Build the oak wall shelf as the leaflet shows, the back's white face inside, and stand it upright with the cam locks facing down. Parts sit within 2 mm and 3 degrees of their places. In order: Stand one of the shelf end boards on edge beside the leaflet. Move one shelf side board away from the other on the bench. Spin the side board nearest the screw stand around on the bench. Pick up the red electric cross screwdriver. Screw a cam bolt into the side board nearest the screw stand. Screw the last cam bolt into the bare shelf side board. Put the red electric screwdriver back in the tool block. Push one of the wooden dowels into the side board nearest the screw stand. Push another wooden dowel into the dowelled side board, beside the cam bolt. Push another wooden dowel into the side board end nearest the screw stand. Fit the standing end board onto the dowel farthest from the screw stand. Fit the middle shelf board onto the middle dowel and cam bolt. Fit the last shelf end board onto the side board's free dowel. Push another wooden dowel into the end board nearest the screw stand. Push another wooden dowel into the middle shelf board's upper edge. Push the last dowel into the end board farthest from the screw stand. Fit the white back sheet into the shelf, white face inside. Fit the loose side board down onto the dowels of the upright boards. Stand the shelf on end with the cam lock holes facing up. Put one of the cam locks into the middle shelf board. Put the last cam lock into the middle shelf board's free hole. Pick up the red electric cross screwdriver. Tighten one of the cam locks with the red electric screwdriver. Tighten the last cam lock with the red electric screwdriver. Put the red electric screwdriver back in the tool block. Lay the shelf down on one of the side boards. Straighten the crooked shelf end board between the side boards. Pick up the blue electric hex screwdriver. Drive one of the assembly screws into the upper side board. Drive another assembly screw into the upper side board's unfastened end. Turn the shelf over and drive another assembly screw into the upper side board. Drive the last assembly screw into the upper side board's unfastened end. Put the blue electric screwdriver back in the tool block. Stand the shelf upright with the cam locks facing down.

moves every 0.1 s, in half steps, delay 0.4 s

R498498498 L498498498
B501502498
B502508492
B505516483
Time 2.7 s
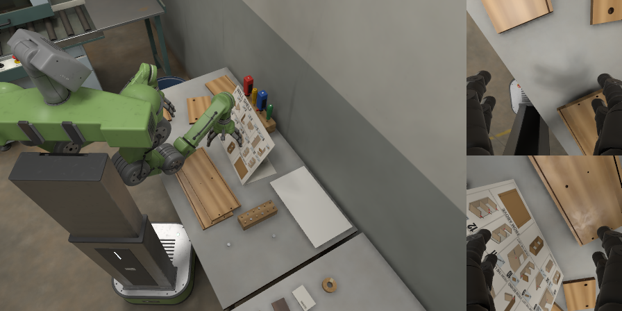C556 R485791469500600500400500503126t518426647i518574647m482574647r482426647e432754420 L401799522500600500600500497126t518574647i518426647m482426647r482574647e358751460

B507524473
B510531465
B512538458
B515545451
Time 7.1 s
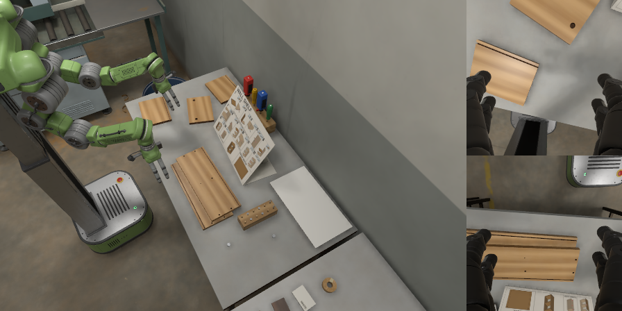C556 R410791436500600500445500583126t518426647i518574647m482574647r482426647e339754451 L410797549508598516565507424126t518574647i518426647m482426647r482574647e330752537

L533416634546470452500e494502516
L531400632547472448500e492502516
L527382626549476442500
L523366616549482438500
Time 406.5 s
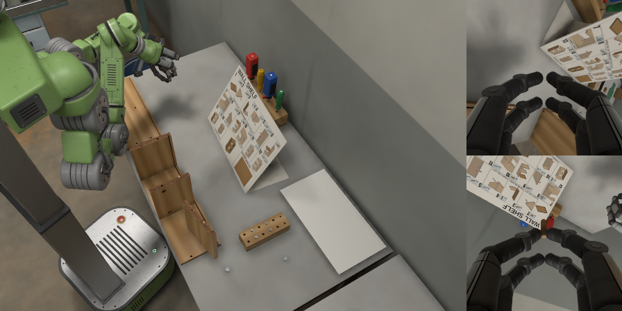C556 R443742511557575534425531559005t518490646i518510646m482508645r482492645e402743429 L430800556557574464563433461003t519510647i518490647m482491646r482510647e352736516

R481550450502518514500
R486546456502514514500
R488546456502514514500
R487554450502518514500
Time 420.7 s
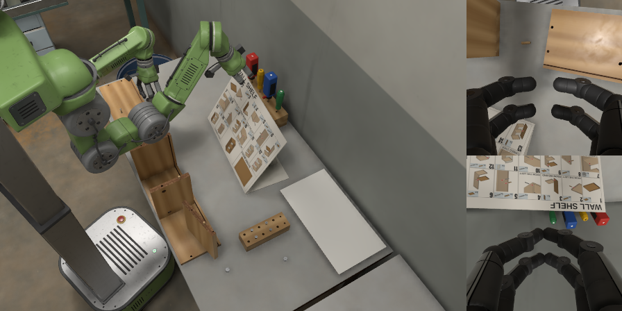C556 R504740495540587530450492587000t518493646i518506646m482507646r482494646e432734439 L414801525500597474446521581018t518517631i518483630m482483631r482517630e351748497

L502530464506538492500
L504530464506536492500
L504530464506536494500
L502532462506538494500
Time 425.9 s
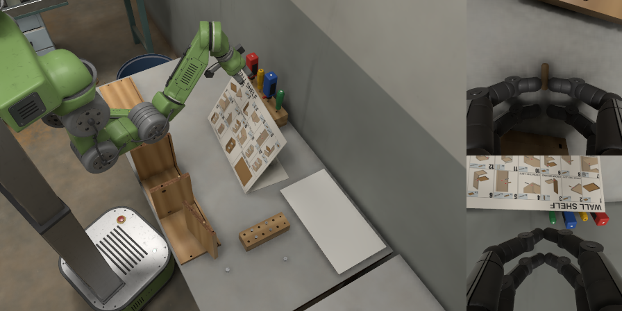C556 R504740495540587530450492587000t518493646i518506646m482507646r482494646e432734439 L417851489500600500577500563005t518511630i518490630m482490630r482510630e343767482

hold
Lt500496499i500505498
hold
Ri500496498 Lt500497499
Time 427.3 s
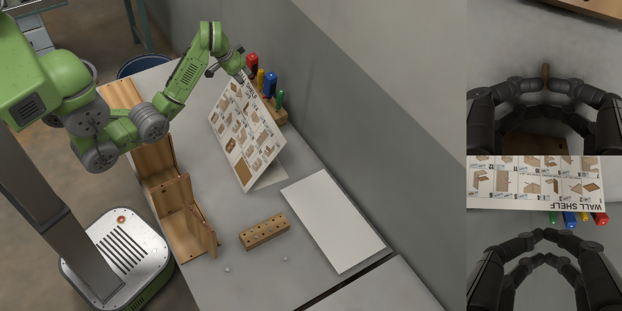C556 R504740495539587530450492587000t518493646i518506646m482507646r482494646e432734439 L417851489500600500577500563002t518510630i518492630m482494629r482506630e343767482

Rt500502499 L500480500
L498482500
L498488500
Ri500497499
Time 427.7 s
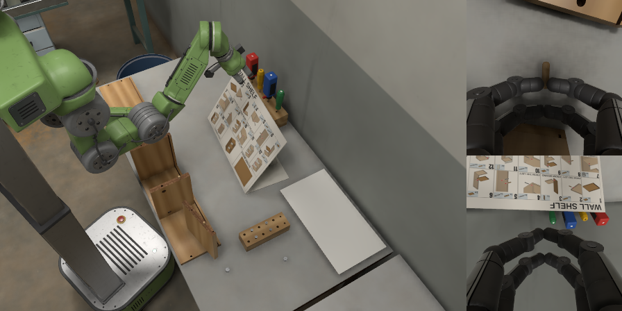C556 R504740495540587530450492587000t518493646i518506646m482507646r482494646e432734439 L417847489500600500577500563002t518510630i518492630m482494629r482506630e342767482

hold
hold
hold
R480514510r500503499 L502494502494490498500
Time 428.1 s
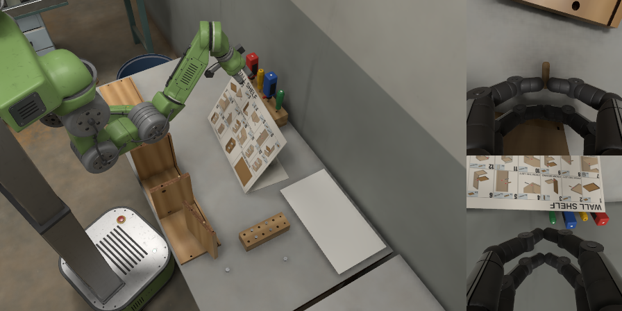C556 R504740495540587530450492587000t518493646i518506646m482507646r482494646e432734439 L417843489500600500577500563002t518510630i518492630m482494629r482506630e341767482

R462530520498500500500t500498499i500501499m500501499r500499499 L508490504488480496500e502504506
R458532522t500492500i500508500m500508500r500492500 L510488506482474494500e504504508
R462526518498500502500t500488501i500513501m500513501r500487501 L510486508480472494500e504500508
R466522516498502502500m500511501r500489501 L512484510480472494500e504496510
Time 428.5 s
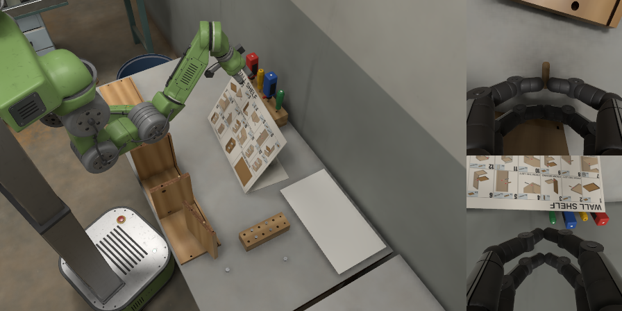C556 R504740495540587530451492587000t518493646i518506646m482507646r482494646e432734439 L417843489500600500577500564002t518510630i518492630m482494629r482506630e341767482

R470524516m500506501 L514484510480472496500e506496508
R470524516498500500500t500499500i500502500r500498500 L512486508482474496500e504498508
R468524516t500501500 L510488508484476496500e502498508
R466524516498500502500i500499500m500499500r500501500 L510488508482474496500e502498508
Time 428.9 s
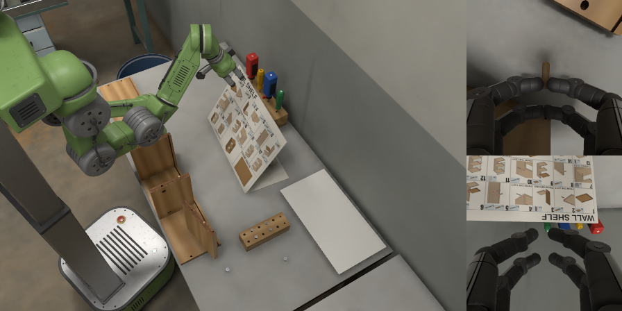C556 R496747500539588529451493587016t518483646i518515646m482515646r482485646e427738439 L420841490505599487563507577002t518510630i518492630m482494629r482506630e341767483

R466526516 L512484510478472496500e504498510
R466526516498500500500t500501500 L512484512476472496500e506498512
R466526518496500500500r500501500 L512484514476472498500e506498512
R466528518i500499500m500499500r500501500 L514484514476470498500
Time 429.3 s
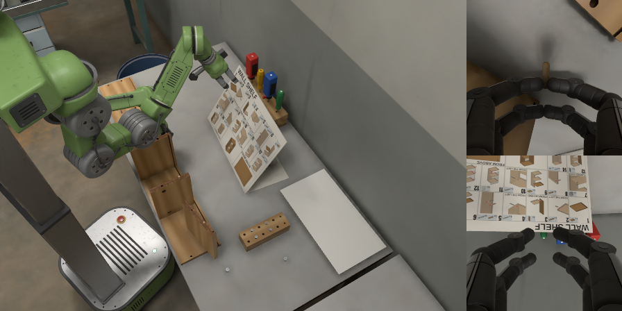C556 R490753504539588527451495587021t518481647i518519647m482519647r482481647e423741439 L423838492512596476547516587002t518510630i518492630m482494629r482506630e342766485

R466528518498502502500 L514482514476470498500
R466526516 L512484514478474498500
R466524516498500500500 L512486514478476498500
R468524514498500500500 L510486512480478498500
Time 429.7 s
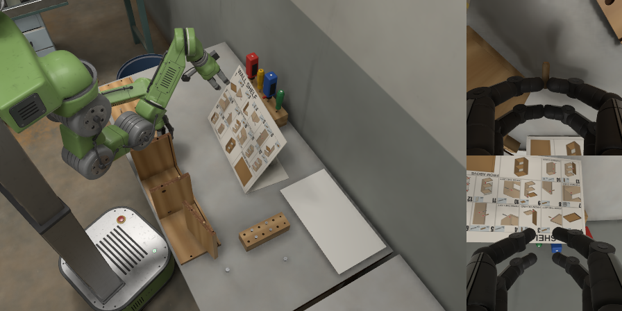C556 R483759507539589525452496587020t518482647i518518647m482518647r482482646e419744439 L426834494520590463529531591002t518510630i518492630m482494629r482506630e343766487

R470524514498500502500 L510486510480480500500
R470524516498500502500 L512484512478480500500
R470524516498500500500 L514484516474476500500
R470524516498500500500 L512484518472474500500
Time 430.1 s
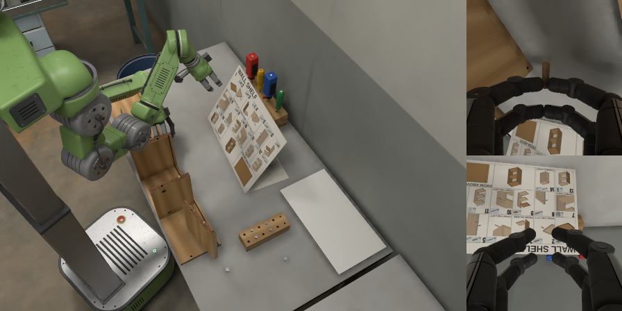C556 R476765511538589524452497588019t518483647i518517647m482517647r482483646e416746439 L430831497530583453511546588002t518510630i518492630m482494629r482506630e344765490

R468526516498500500500 L512484518472476502500
R462528518498502500500 L514482516472478502500
R460530518498500502500 L514482516472478502500
R474520512498500502500 L510486514476482502500
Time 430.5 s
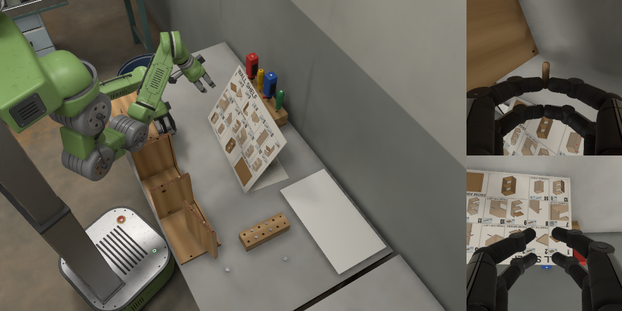C556 R470770515538590522453499588019t518483647i518517647m482517647r482483646e414747440 L433828500538574444497561579002t518510630i518492630m482494629r482506630e346765493

L508488512480484502500
L510486514478484502500
L512484516472482504500
L514484516468480504500
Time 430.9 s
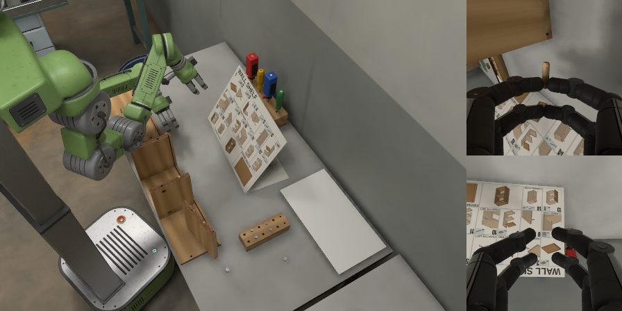C556 R462776519537591520453500588019t518483647i518517647m482517647r482483646e411749440 L436824504547562437484576563002t518510630i518492630m482494629r482506630e348764497

L514484516468480504500
L512484516472484504500
L510486514476486506500
L510486512476486506500
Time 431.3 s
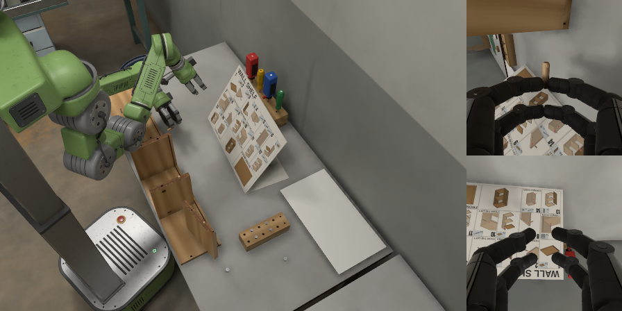C556 R462777519537591520453500588019t518483647i518517647m482517647r482483646e411749441 L439821507553551433474586545002t518510630i518492630m482494629r482506630e350763501

L510486512474486506500
L510486512476488504500
L510486512476488504500
L510488510476488506500
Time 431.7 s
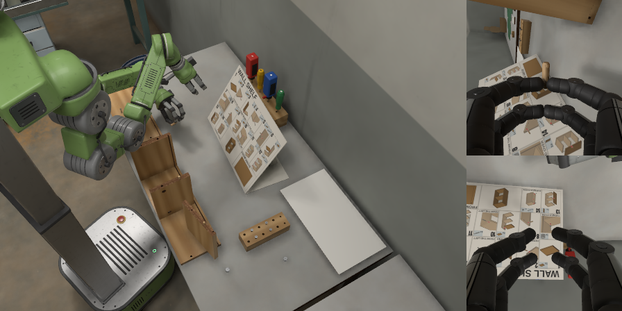C556 R462777519537591520453500588019t518483647i518517647m482517647r482483646e411749441 L442817510560539430467591523002t518510630i518492630m482494629r482506630e353761505

L510486508474488508500
L510486508474488508500
L508486506476488508500
L510484506476486508500
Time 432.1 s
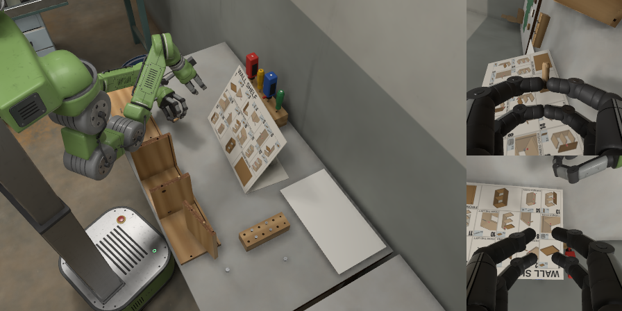C556 R462777519537591520453500588019t518483647i518517647m482517647r482483646e411749441 L445814513565529430462592502002t518510630i518492630m482494629r482506630e355759509

L510486506474486508500
L510484504470486510500
L512482504468484512500
L512484504468482512500
